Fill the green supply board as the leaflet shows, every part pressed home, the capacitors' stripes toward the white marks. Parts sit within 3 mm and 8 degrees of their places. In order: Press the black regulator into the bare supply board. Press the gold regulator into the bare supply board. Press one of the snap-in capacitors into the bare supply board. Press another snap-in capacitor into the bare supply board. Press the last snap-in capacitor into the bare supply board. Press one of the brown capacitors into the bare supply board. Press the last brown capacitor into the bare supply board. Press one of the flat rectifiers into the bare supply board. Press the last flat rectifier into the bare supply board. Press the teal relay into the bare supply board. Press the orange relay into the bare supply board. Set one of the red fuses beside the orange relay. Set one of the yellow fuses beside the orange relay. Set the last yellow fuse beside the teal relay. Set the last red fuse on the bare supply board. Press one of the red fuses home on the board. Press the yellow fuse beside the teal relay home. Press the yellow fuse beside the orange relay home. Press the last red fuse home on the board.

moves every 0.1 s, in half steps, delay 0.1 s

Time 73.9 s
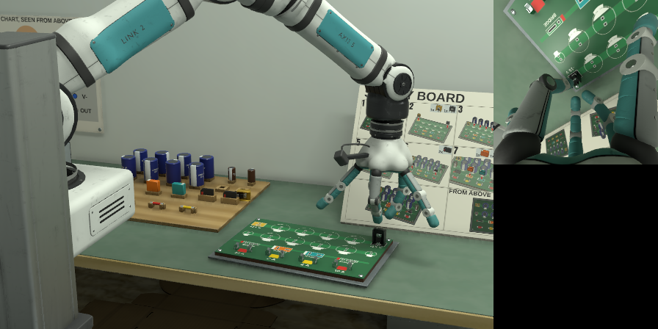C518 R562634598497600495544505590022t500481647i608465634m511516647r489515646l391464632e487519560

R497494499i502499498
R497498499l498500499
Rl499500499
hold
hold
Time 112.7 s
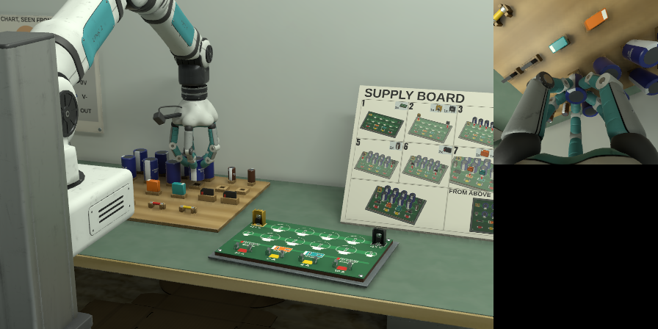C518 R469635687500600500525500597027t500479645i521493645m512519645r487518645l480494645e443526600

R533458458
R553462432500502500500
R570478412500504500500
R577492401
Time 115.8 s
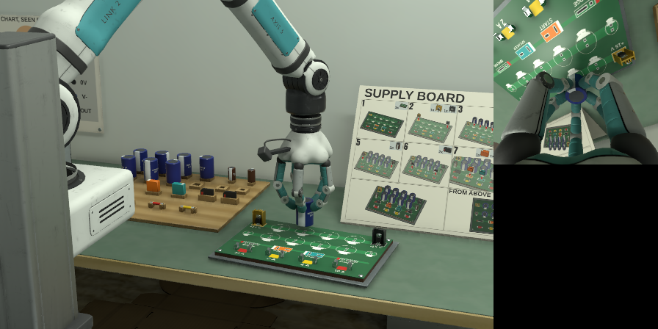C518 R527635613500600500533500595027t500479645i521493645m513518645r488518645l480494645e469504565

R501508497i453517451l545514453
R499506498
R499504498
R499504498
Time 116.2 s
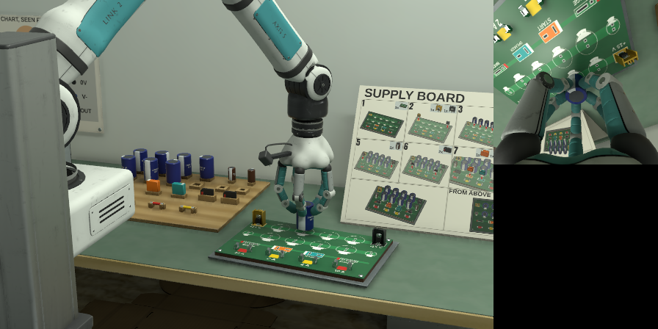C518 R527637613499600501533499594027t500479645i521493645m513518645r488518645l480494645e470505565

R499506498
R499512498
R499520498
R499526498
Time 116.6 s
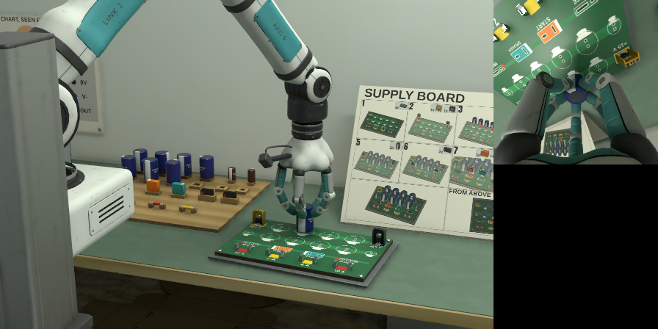C518 R527638613499600502533499594027t500480645i521493645m513518645r488518645l480494645e471505565

R499532498
R498536496i452516450m471460451r528460451l545514453
hold
hold
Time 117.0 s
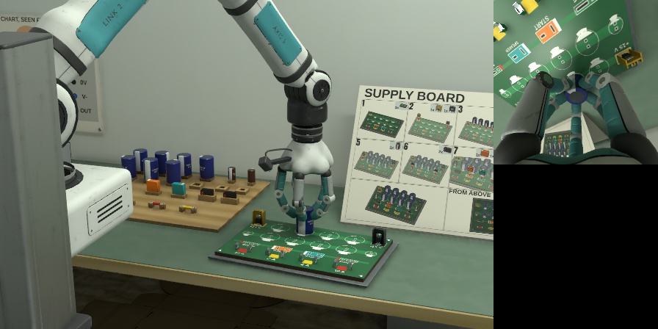C518 R527639613499600502533498594027t500480644i521493645m513519645r488518645l480494644e471506566

R499518498
R499508498
R499500498
R499494498
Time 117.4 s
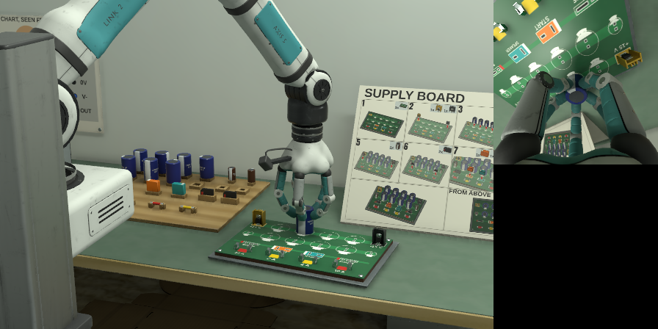C518 R527639613499600502533499594027t500479644i521493645m513519645r488518645l480494644e471506566

hold
R499494498
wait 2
R499496498t500521488i470510480m482474480r518475480l528509481
R499498498t500499500i499500500m500499500r500499500l501500500
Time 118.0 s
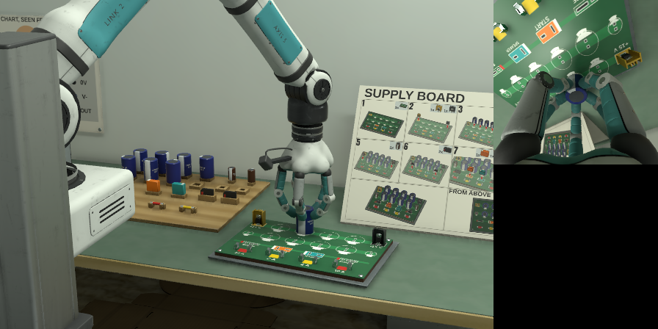C518 R527639613499600502533499594027t500479644i521493645m513519645r488518645l480494644e471506565

Ri500500501m500500501r500500501l500500501
Ri500500499m500500499r500500499l500500499
R498502496t500500499i499500499m500500499r500500499l500500499
R498500496i500500499
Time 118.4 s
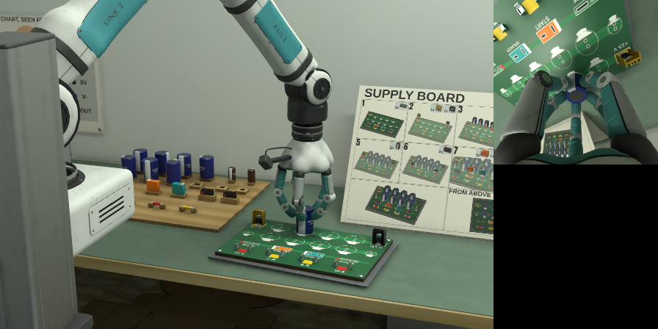C518 R527639613499600502533499594032t500477645i523492646m514520646r487520646l478493646e471506565

R499490498t500499499i501500499m500501499r500500499l499500499
R497476499r500500499
R492456506500502500500
R481444516500506500500
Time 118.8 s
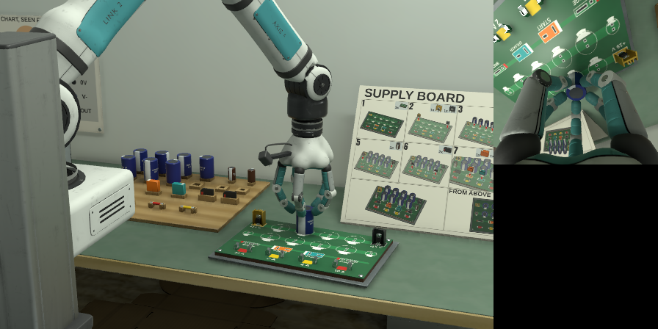C518 R527636613499600501534499594034t500476644i524492645m514521645r486521645l477493645e470505565

R459458542500514500500t500499501i502500501m501501501r498501501l498499501
R437480566502524499500t500498502m502501501r498502501l497498502
R422494585502530499500t500497502i502499501r498502501l497498502
R414496591502532499500t500497501i502499501r498502501
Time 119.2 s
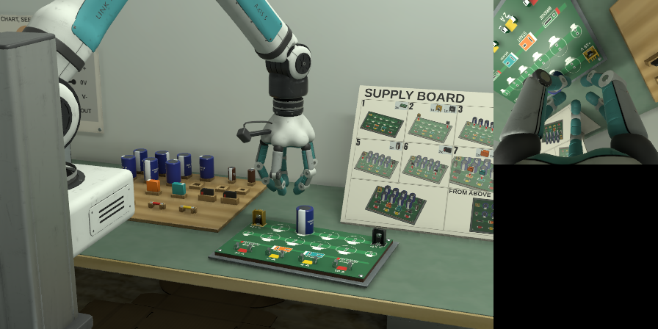C518 R517629624500600502546498589037t500474646i525492646m515522646r485521646l475492646e463501566

R412498595503534501500l498499501
R412498595504534500500
R412498595504534500500l499500500
R411498593503534501500
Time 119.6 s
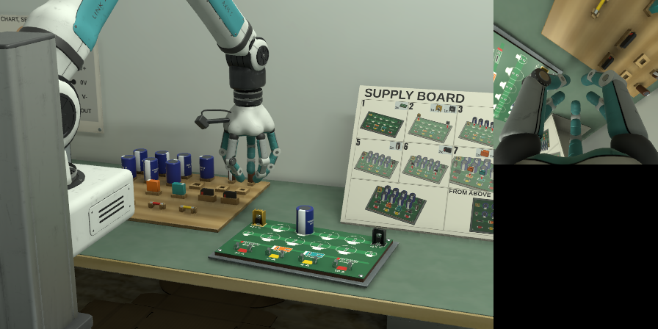C518 R495628649501600504569497572040t500472646i527491647m516522646r483523646l473491647e453503577

R414498594504534503500
R414498594505534502500
R413498592504534500500
R413498592504534500500
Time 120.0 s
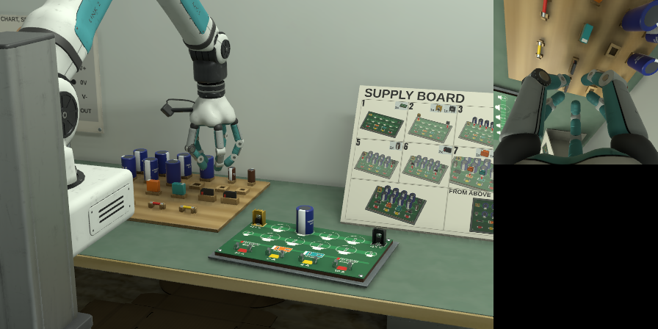C518 R478628667502600505584496554040t500472646i527491647m516522646r483523646l473491646e447507585

R414498591505534502500
R419500587504532503500
R434502572504526503500
R454504551503518501500
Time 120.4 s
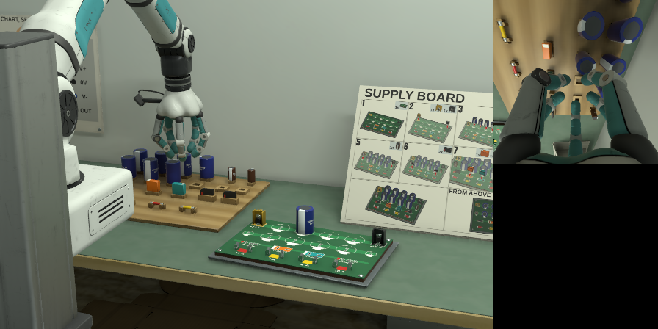C518 R459629687503600506595495532040t500472646i527491647m516522646r483523646l473491646e438515595

R476506524503510501500
R492510506
R500506500
hold
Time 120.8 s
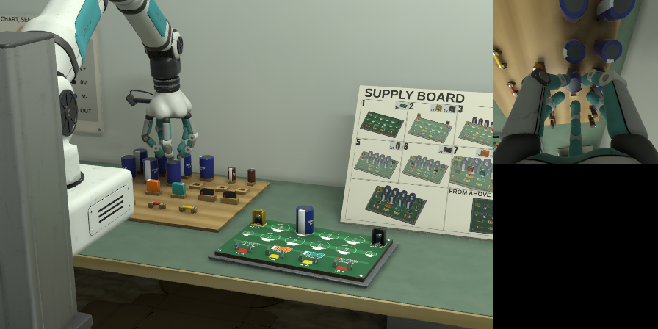C518 R455631693503600507597495526040t500472646i527491647m516522646r483523646l473491646e435521599

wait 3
R503498496
R504498495
hold
hold
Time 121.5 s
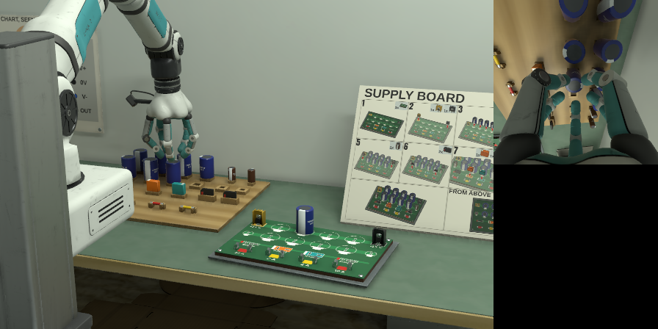C518 R455631693503600508597495526040t500472646i527491647m516522646r483523646l473491646e436521599

hold
R498508496
R496520497502502499500
R498528496
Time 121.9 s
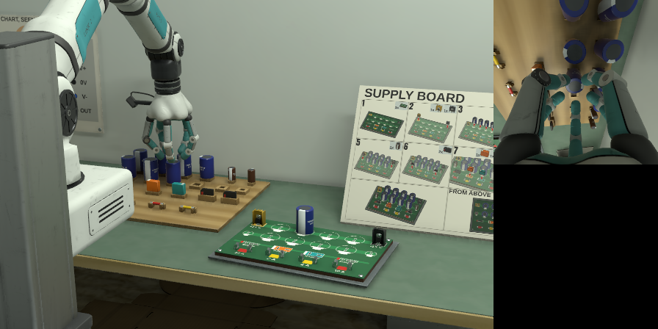C518 R455632693503600508597495526040t500472646i527491647m516522646r483523646l473491646e436521599

R501526497
R501518497
R502508499
R502502499
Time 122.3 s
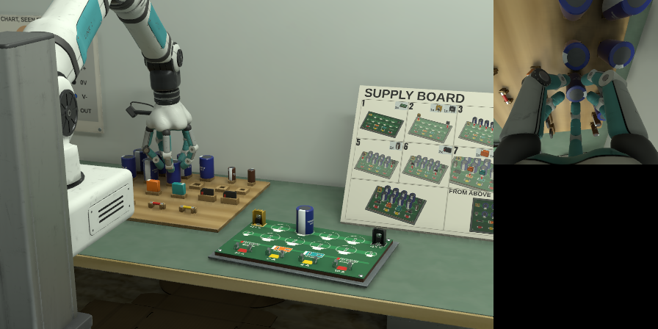C518 R455638693503600508597495525040t500472646i527491647m516522646r483523646l473491646e436523601

R501500497
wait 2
Rt500501500i498501500m500499500r501499500l501500500
Rt500504500i495502500m498497500r503496500l504501500
hold
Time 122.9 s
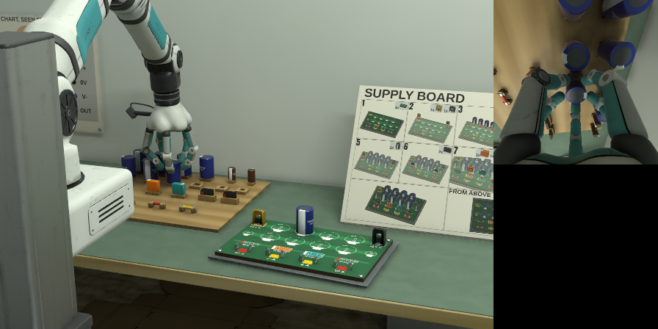C518 R455638693503600508597495525040t500472646i527491647m516522646r483523646l473491646e436524601

Rt500504500i495502500m497497500r503496500l505502500
Rt500504500i496501500m497497500r501498500l505502500
Ri499500500m500501500r500501500l502501500
Rt500507497i487504494m493490495r508489494l512504494
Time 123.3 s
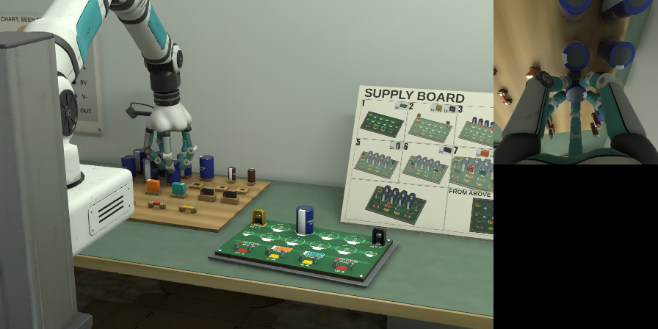C518 R455638693503600508597495525033t500477647i523493648m514520647r485520647l477493647e436524601

Rt500523486i466511475m480472477r521471476l533510476
Rt500535472i453515453m471460455r529460454l546514454
Rt500537469i452516447m470460449r530459448l548515449
Rr530460449
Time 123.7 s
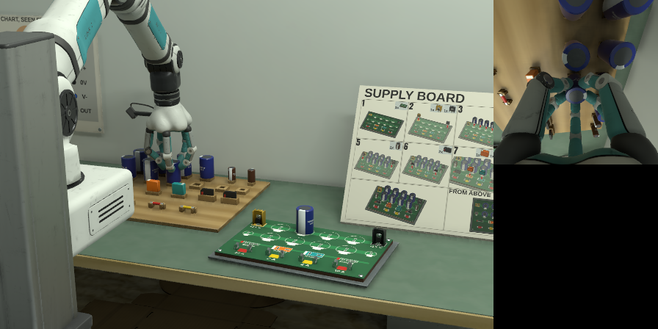C518 R455638693503600508597495525028t500479645i520493646m514518645r486518645l480493645e436524601

Ri453516449m470461451l546515451
hold
R501494497t500535471
R501492497
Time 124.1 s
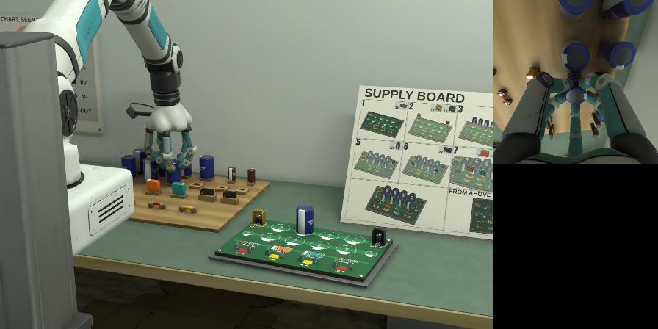C518 R455638693503600508597495525028t500480644i520494645m513518645r486518645l480494645e436524601

R501486497
R501482497
R503476496500498500500
R507470492500492500500
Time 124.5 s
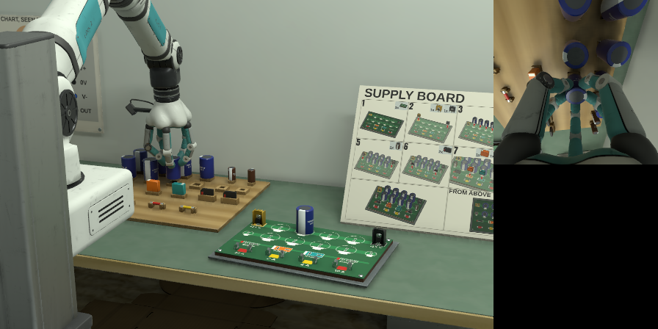C518 R455635693503600508597495525028t500480644i520494645m513518645r486518645l480494645e436522600

R519462476497476499500
R531458459496456497500
R544470446496438497500
R555486436494426497500
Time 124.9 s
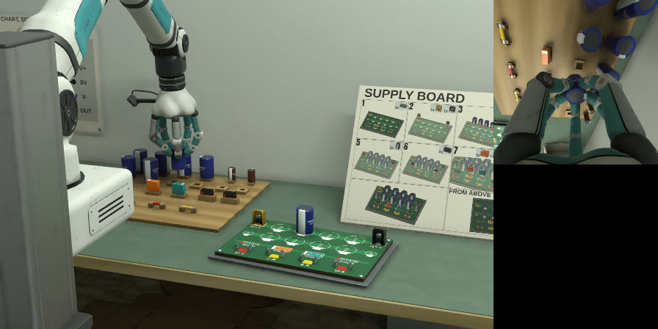C518 R459628687503600508588494548028t500480644i520494645m513518645r486518645l480494645e437516596

R556496430492420497500
R556498430493418499500
R558498429495416498500
R558498429495416498500
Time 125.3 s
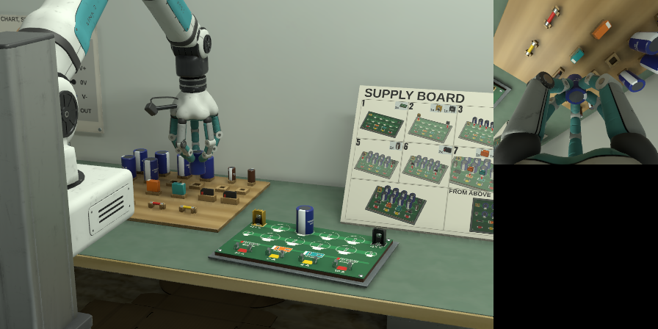C518 R473627670501600504537496593028t500480644i520494645m513518645r486518645l480494645e444508587

R556498430495418498500
R556498430496418500500i453515450m470460450r531460449l546515451
R558498429494416501500
R558498429495416503500
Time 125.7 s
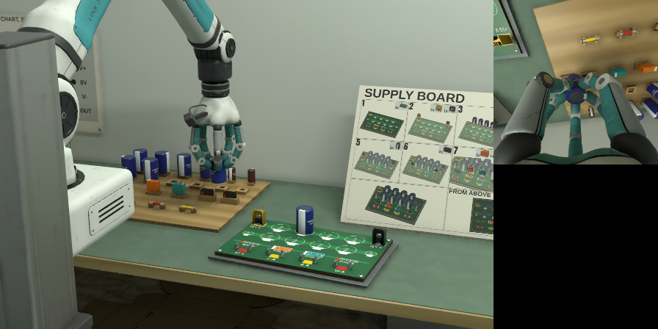C518 R484627657500600501483499599028t500480644i520494645m513518645r486518645l480494645e448505582

R556498430496418502500
R556498430496418502500
R556496430497418504500
R556498430496418505500
